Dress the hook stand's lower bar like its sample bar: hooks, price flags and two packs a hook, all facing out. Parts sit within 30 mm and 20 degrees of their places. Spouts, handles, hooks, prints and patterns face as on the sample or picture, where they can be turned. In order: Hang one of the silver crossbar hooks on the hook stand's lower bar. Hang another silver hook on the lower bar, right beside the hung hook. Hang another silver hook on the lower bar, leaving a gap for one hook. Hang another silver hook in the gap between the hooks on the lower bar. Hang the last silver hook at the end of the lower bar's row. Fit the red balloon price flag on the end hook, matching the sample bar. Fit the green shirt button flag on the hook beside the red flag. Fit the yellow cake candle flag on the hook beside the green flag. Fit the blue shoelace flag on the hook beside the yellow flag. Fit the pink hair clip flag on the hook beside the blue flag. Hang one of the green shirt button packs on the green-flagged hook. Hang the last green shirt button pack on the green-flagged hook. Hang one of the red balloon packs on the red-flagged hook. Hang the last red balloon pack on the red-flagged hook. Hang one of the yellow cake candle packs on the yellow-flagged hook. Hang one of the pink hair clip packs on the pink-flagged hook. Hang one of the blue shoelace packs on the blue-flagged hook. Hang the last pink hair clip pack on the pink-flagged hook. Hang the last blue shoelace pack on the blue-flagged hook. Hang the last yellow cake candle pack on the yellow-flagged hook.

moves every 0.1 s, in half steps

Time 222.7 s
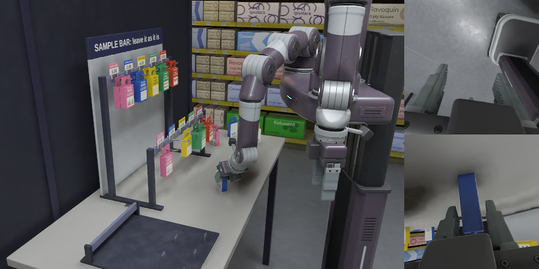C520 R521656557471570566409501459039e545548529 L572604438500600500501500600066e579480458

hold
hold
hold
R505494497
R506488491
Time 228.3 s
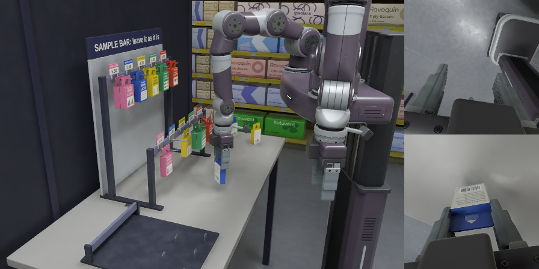C520 R519642557499600500467500594052e523517560 L572604438500600500501500600066e579480458

R458424485500540498500
R439424478500556498500
R427432474500568500500
R431446478500566500500
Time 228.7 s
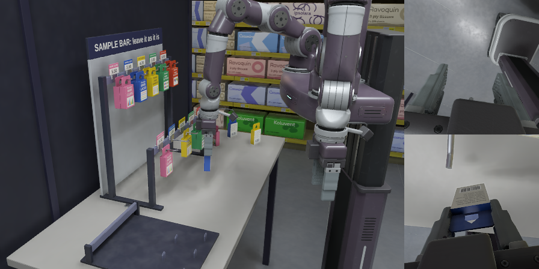C520 R506626552500600500510500599052e525504561 L572604438500600500501500600066e579480458

R442460482498554500500
R460474487498538502500
R477484492498522502500
R492492497500510500500
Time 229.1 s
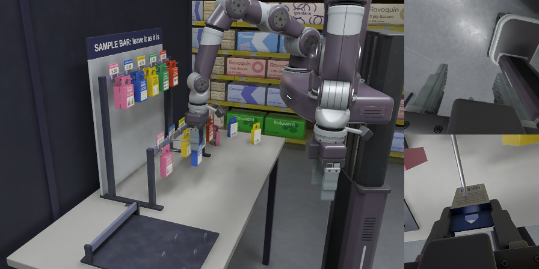C520 R498621549500600499535501594052e525502562 L572604438500600500501500600066e579480458

hold
hold
hold
hold
R489502506
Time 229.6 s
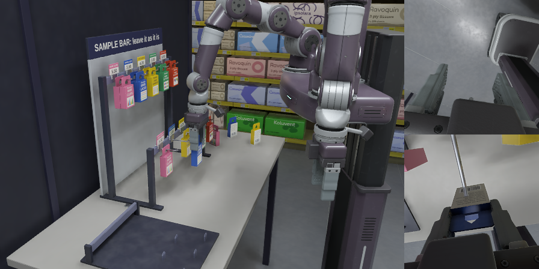C520 R498622549500600500535500594052e525502562 L572604438500600500501500600066e579480458

R476504512
R467504517
R464502518
R465502516
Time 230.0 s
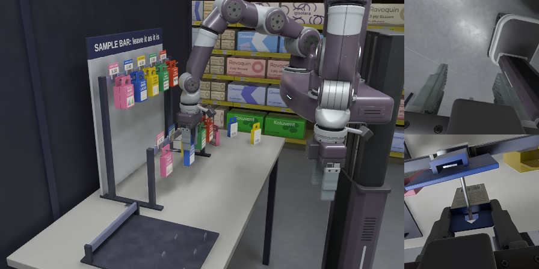C520 R490623552500600500535500594052e523505565 L572604438500600500501500600066e579480458

R467506517
R463504516
R461502518
R467504517
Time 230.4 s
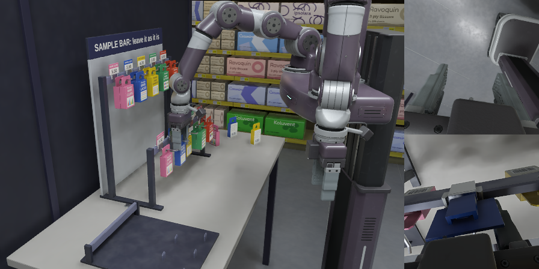C520 R481624555500600499535500594052e520510568 L572604438500600500501500600066e579480458

R478508511
R493506507
hold
R504500503
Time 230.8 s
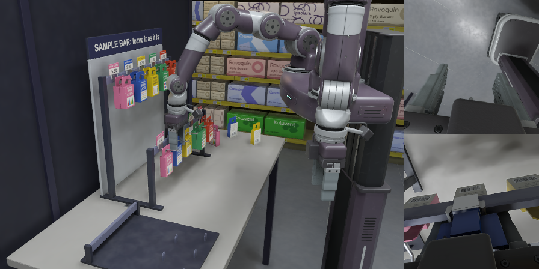C520 R479625556500600500535500594052e519512569 L572604438500600500501500600066e579480458

hold
R502500502500500500514
hold
hold
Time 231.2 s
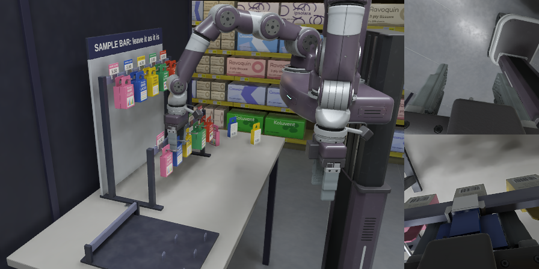C520 R479625556500600500535500594066e519512569 L572604438500600500501500600066e579480458

hold
R504498501
R517496497
R532494491
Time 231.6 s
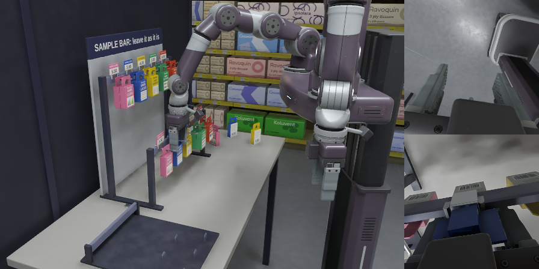C520 R482625555500600500535500594066e519511569 L572604438500600500501500600066e579480458

R555488489500504500500
R575482490500508500500
R595474504500516500500
R608468520500526500500
